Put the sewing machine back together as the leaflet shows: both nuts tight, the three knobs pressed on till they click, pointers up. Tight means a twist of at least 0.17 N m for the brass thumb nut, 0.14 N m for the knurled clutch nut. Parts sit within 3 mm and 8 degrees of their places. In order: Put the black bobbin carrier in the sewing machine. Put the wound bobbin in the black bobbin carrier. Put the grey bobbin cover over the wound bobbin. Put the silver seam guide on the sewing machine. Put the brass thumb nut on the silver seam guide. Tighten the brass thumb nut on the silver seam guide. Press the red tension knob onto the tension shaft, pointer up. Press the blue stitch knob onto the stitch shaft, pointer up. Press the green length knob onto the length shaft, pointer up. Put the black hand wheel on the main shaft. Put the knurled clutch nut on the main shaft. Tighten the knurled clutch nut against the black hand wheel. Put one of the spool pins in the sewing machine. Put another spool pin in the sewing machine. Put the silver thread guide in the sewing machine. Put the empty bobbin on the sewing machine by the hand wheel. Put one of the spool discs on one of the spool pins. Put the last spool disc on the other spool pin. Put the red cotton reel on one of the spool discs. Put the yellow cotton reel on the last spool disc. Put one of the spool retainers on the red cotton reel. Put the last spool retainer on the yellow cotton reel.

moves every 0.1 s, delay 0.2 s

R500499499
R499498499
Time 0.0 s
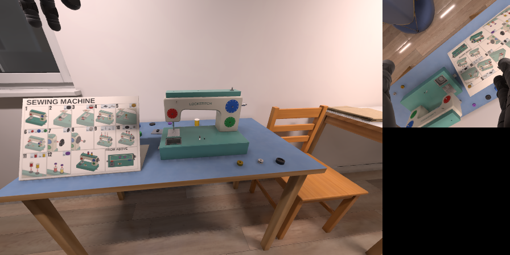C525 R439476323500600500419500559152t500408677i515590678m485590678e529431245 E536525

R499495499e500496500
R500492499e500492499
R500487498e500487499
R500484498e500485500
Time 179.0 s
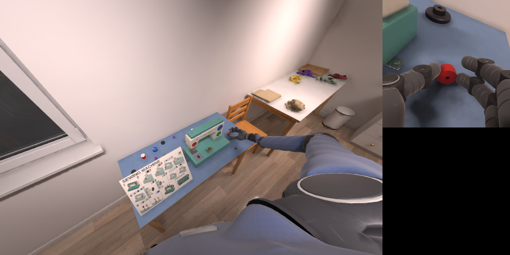C546 R599741468438545564562479575027t500480677i515532678m485527680e645617336 E480545

hold
R499499499
R499501499
R499501499
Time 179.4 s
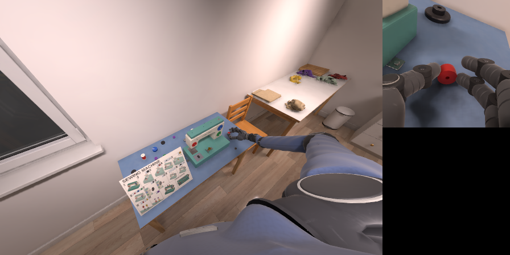C546 R599741468438545564563479575027t500480677i515532678m485527680e645617336 E480545

R499500499
hold
hold
R500498498
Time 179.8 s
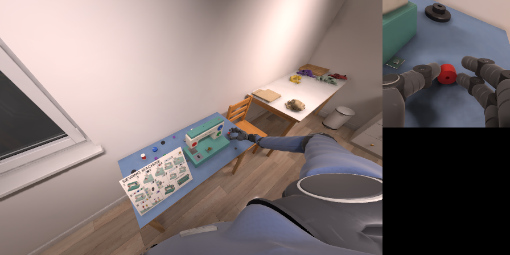C546 R598742468438545564563479575027t500480677i515532678m485527680e644618336 E480545

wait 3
R499498499
R499499499
hold
hold
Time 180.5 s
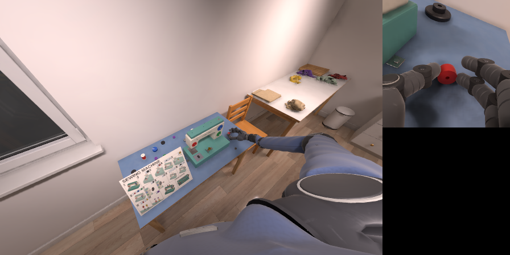C546 R599742468438545564563479575027t500480677i515532678m485527680e644619336 E480545

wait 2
R500498498
R501499498
R502499497
R501498497
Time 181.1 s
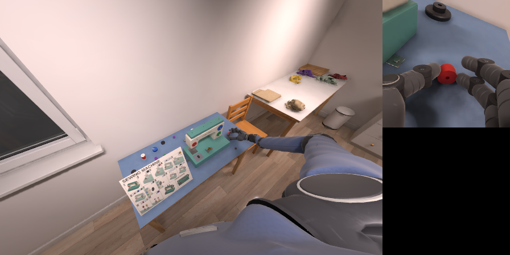C546 R599743468438545564563479575027t500480677i515532678m485527680e644619336 E480545

hold
hold
R500498499
hold
hold
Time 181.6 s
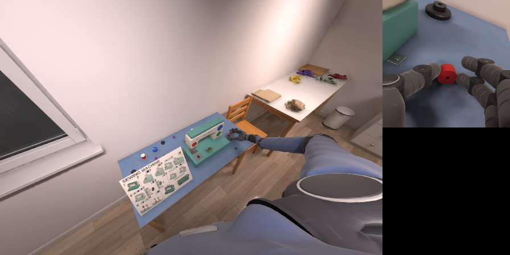C546 R599743467438545564563479575027t500480677i515532678m485527680e644619336 E480545

R500498498
R501498497
R502498497
R502499497
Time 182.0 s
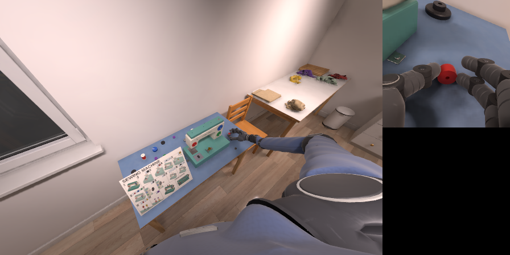C546 R600743467438545564563479575027t500480677i515532678m485527680e644619335 E480545

hold
hold
hold
R501498498
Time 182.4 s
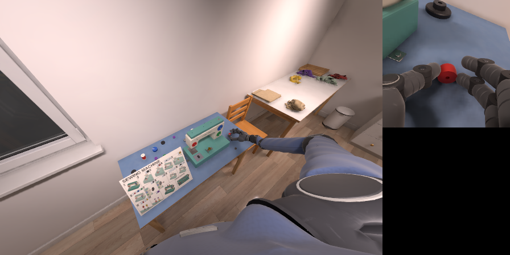C546 R601743467438545564563479575027t500480677i515532678m485527680e644619335 E480545

R502498497
R503498496
R503497496
R503497496
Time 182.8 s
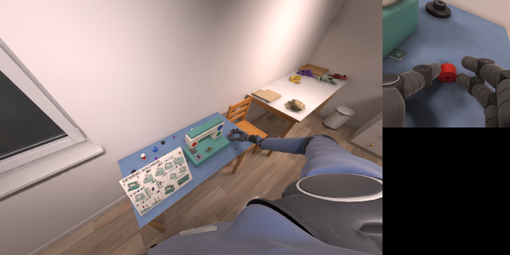C546 R602743466438545564563479575027t500480677i515532678m485527680e645619334 E480545

R503497496
R503498496
R503498496
R503499496
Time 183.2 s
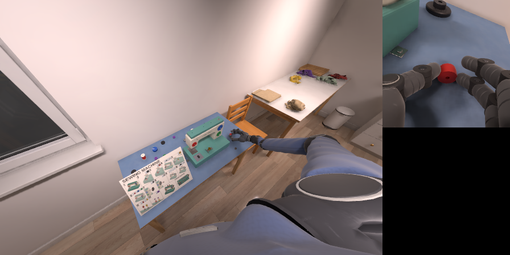C546 R603743465438545564563479575027t500480677i515532678m485527680e646619334 E480545

R504499497
R503499497
R503500497
R502500497
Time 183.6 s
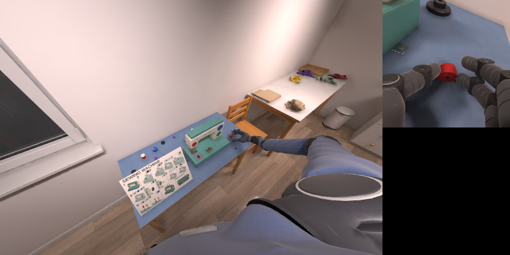C546 R605743464438545564563479575027t500480677i515532678m485527680e646619333 E480545

hold
hold
hold
R501499498
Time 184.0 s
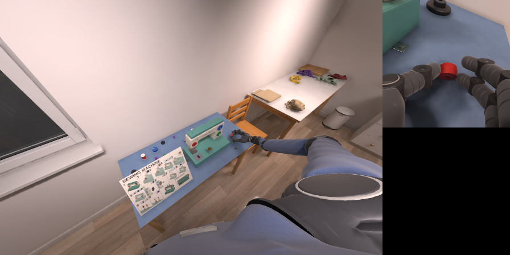C546 R605744464438545564563479575027t500480677i515532678m485527680e647619333 E480545

R502499497
R504499496
R504499496
R504499496
R503498496
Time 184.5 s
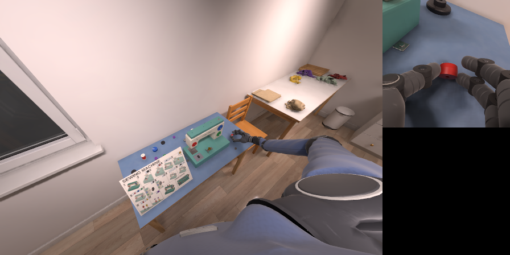C546 R606744463438545564563479575027t500480677i515532678m485527680e647619332 E480545

R503498496
R503498496
hold
hold
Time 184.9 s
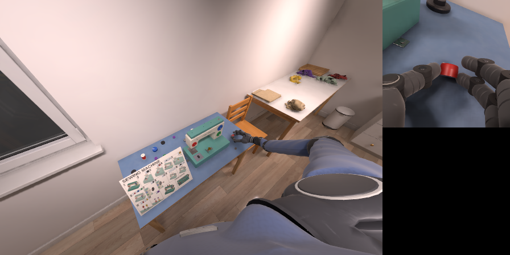C546 R608744462438545564563479575027t500480677i515532678m485527680e648619331 E480545

hold
R500498498
R502499497
R502499497
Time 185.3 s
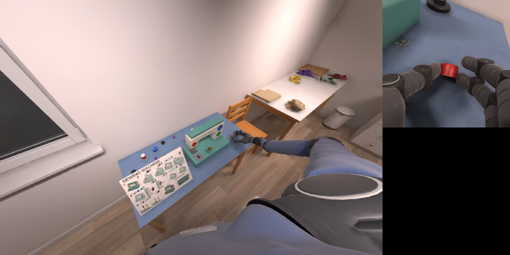C546 R608744461438545564563479575027t500480677i515532678m485527680e648619331 E480545

R502499497
R502498497
R502498497
R501498498
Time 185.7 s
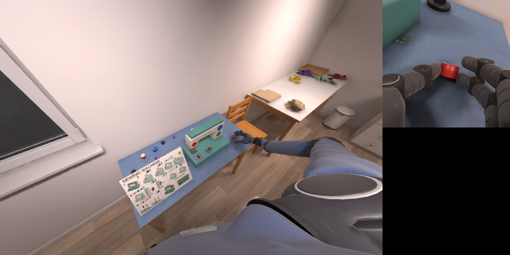C546 R610745460438545564563479575027t500480677i515532678m485527680e648619331 E480545

hold
hold
Rt500502499m500497499
Rt500499500m500499500
Rt500498500i500502500m500501500
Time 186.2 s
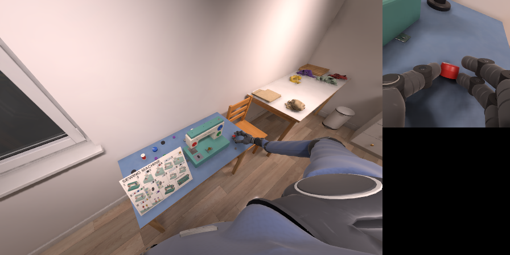C546 R610745460438545564563479575027t500480677i515532678m485527680e648619330 E480545

Rt500497500i500503500m500503500
Rt500496500i500505500m500504500
Rt500488500i500508500m500507499
Ri500505500m500504499
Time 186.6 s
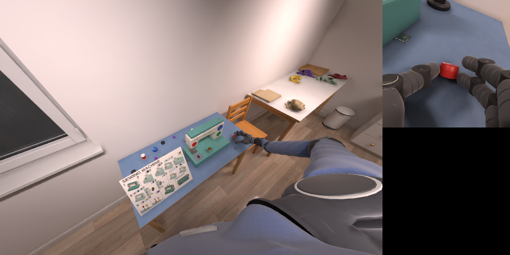C546 R610745460438545564563479575032t500478677i515534678m485529680e648619330 E480545

R499497498i500501500m500501499
R499495498i500496500m500499499
R500493499i500494500
R499490499i500494500m500499499
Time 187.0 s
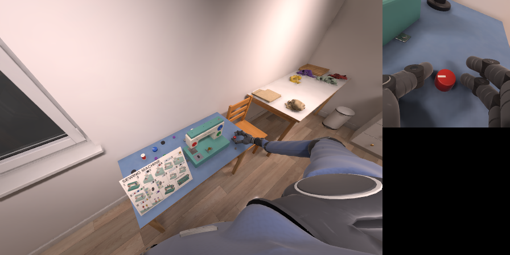C546 R610744460438545564563479575047t500467677i515539678m485534679e649618330 E480545

R499488499
R500485499
R500485499
R500489499i500499500
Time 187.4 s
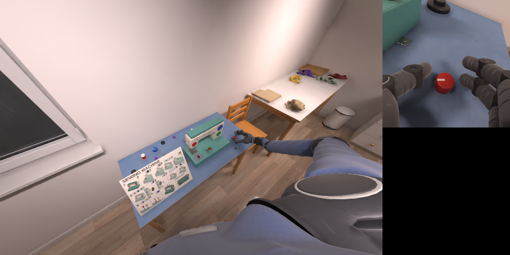C546 R610741460438545564563479575044t500466677i515533678m485532678e652615330 E480545

hold
hold
hold
R498488499500499499500
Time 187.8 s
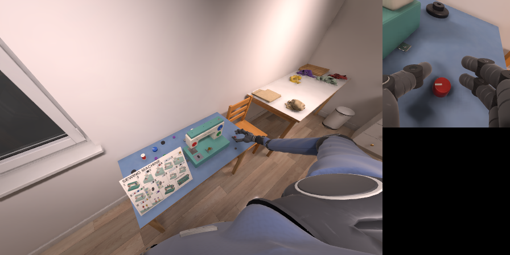C546 R610738460438545564563479575044t500466677i515532678m485532678e653613329 E480545

R497476499501498497500
R494468500503495491500
R490467499504492484500
R490470499505487477500e512463504
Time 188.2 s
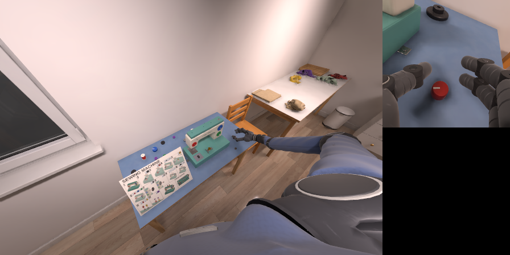C546 R609732460439547564560476576043t500466677i515532678m485532678e657604329 E480545

R492475498505483472500e510471502
R495479499504479469500e506481502
R498484499503476468500e500490505
R501487500501474468500e494498509
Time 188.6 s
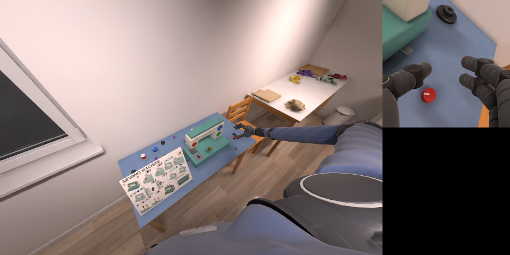C546 R606721460446562557532452582043t500466677i515532678m485532678e663590329 E480545

R502490500500473470500e488504515
R503493500498471471500e482509520
R504495500496471472500e476513526
R503498500494470474500e468519532
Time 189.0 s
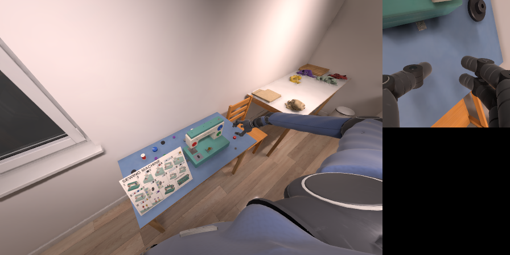C546 R607718460460582541476447582044t500466677i515532678m485532678e661589333 E480545

R504500500492469475500e460522538
R502504500490470477500
R501508500489473480500
R501511501489480484500
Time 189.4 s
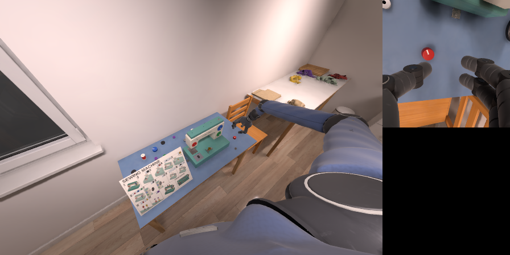C546 R610718459480596521427471562044t500466677i515532678m485532678e648595345 E480545

R501516500489486487500
R501518498492493491500
R500518498495498494500
R500512498
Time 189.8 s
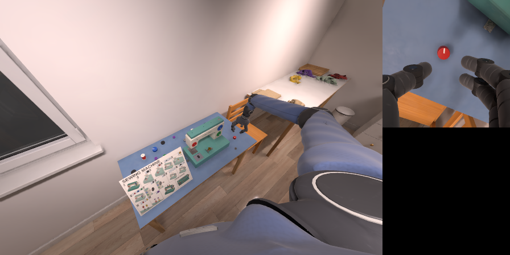C546 R612725459496600503409496542044t500466677i515532678m485532678e632598358 E480545

hold
hold
hold
R499509499
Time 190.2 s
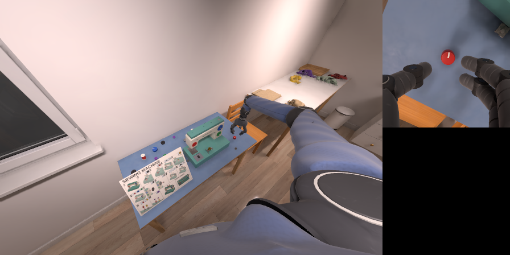C546 R612729459500600500409500541044t500466677i515532678m485532678e628600360 E480545

R498520499
R498528499
R499528499
R499524498
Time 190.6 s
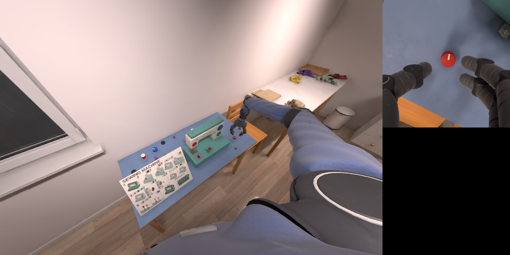C546 R612735459500600499409500541044t500466677i515532678m485532678e623604362 E480545

R500516498
R499509498
R500505498
R500502498
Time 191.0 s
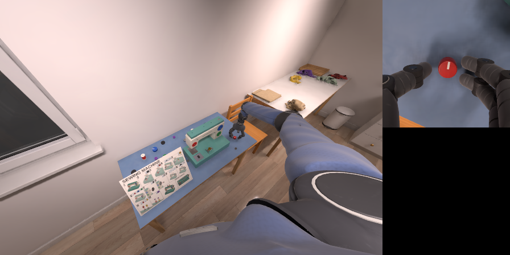C546 R612746459500600499409500541044t500466677i515532678m485532678e618609363 E480545

hold
hold
R499499498t500505500i500495500m500495500
R499497498
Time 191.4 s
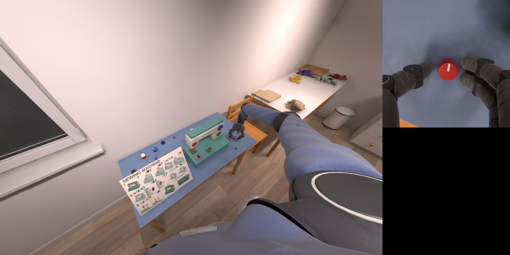C546 R612746460500600500409500541043t500466677i515532678m485532678e618609364 E480545

Rt500505500i500495500
R499497498t500505500i500495500m500496500
Rt500505500i500495500m500496500
Rt500505500i500495500m500496500
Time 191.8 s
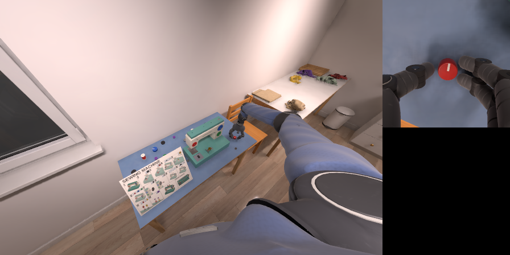C546 R612746459500600500409500541034t500471677i515527678m485528678e618609363 E480545

Rt500505500i500495500m500496500
Rt500505500i500495500m500496500
Rt500501500i500499500m500496500
Rt500505498i500496499m500497499
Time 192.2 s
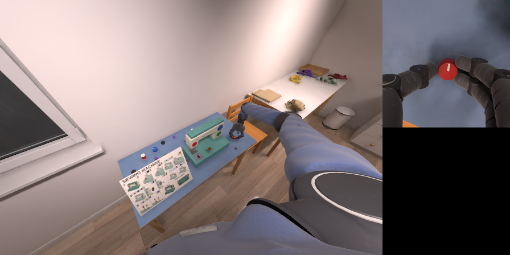C546 R612746459500600500409500541024t500477677i515522678m485523678e618609363 E480545

Rt500514494i500489496m500491497
R499497498t500522491i500483494m500485495
R499496498t500517493i500487495m500488496
R499495498t500516494i500486495m500488496
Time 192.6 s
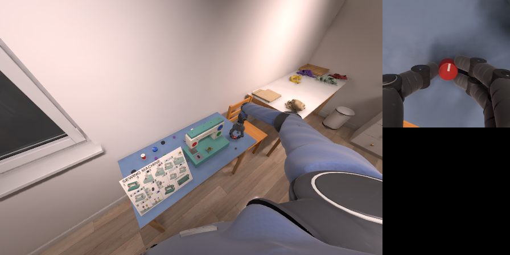C546 R612746459500600500409500541020t500479676i515521678m485522678e618609363 E480545

R499493498
R500492498
R500490498
R499488498
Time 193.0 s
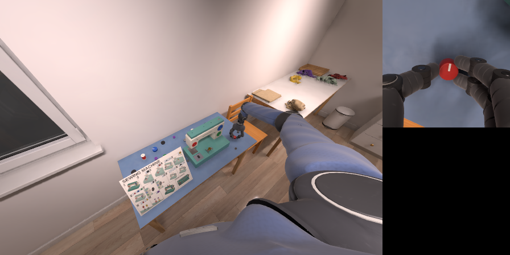C546 R612744459500600500409500542020t500479676i515521678m485522678e620608362 E480545

R498488499
R498489498
R499492498
hold
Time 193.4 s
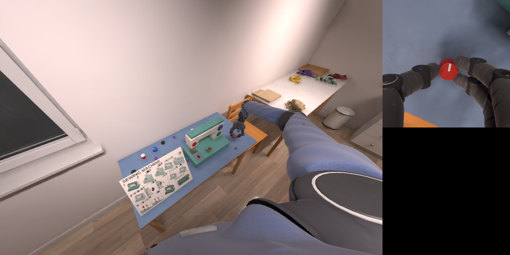C546 R611740459500600500409500541020t500479676i515521678m485522678e622606362 E480545

hold
hold
hold
R500498498
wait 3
R498487496501502501500
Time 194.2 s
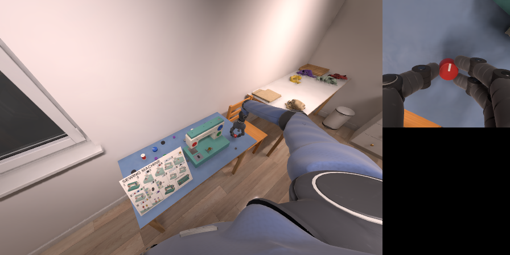C546 R612739459500600500409500541020t500479676i515521678m485522678e622605362 E480545

R497476494502506502500
R495469488505514504500t500516494i500485494m500486495
R489468482508522507500t500519492i500483493m500485494
R484471474510528511500t500520492i500482493m500484494e554488458
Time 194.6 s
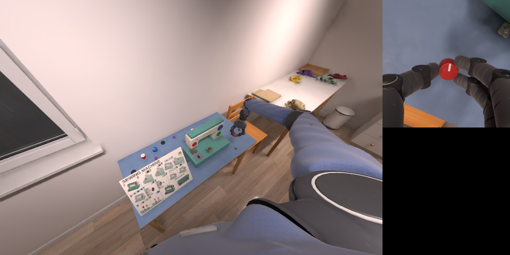C546 R610732457498600504414496551020t500479676i515521678m485522678e633602355 E480545

R478475470510531515500t500522490i500481492m500482493e552487454
R473480466509531517500e547484455
R470484464508530519500e541484457
R467486463508529520500t500522491i500481493e536484459
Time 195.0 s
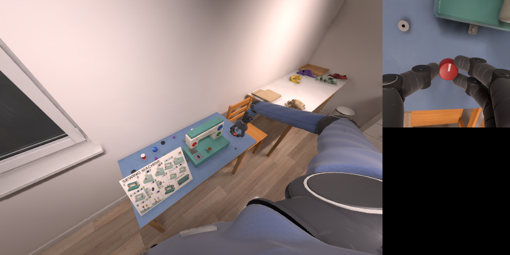C546 R601721446486597522446474580019t500479676i515521678m485521677e656595337 E480545

R465488460507529522500e532483461
R462489458507528525500
R459490456506528527500
R455491454505527529500
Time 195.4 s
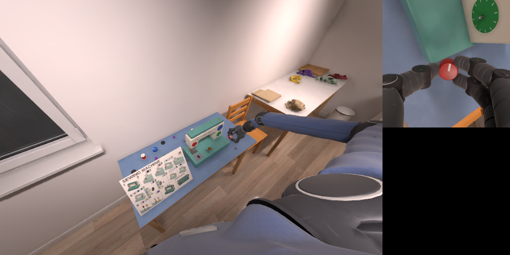C546 R586716431472587541494456589019t500479676i515521678m485521677e670587321 E480545

R452492455505525531500
R450493455506523532500
R448495456506520533500
R447496458506518534500e493543486
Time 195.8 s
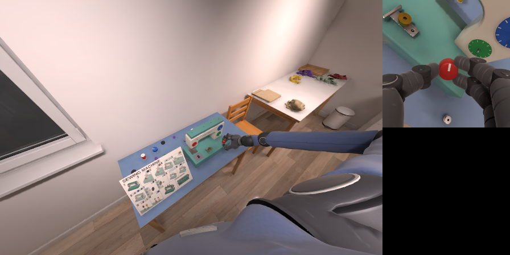C546 R565712414457568560546459579019t500479676i515521678m485521677e674587312 E480545

R446496460507514534500e487556484
R445496462509511532500e480569480
R447498467512507527500e474575477
R449499473515504523500e467577477
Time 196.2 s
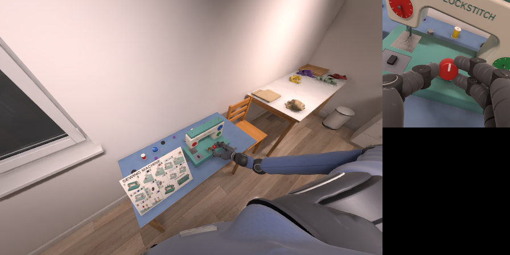C546 R542709398446539575575483563019t500479676i515521678m485521677e670609305 E480545

R452499483517502518500
R455500493517501514500
R465500503513501509500
R476500509507500505500
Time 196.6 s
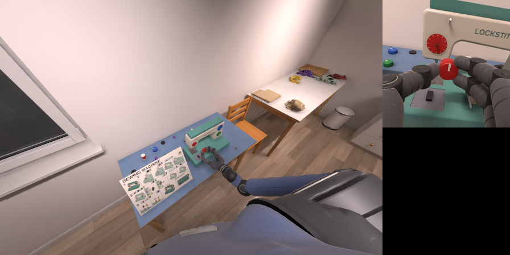C545 R522708391442507581581492558019t500479676i515521678m485521677e655638298 E480545

R487499508503500502500
R495499503
hold
hold
